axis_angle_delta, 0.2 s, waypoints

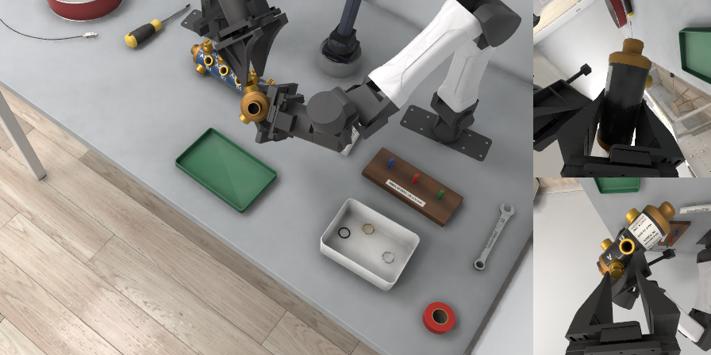R 341 -42 1042, 34 69 -65, -94 18 -30, 42. L 341 -25 981, 1 -99 -15, 65 12 -75, 52. Camera 940 320 1836, -46 -25 -85, -50 86 2

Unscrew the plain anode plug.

right position: 0.1 0.1 0.0; rotation: 0.35 0.68 -0.65 25.7; gripper: 4.2
left position: 0.0 0.0 0.0; gripper: 4.2
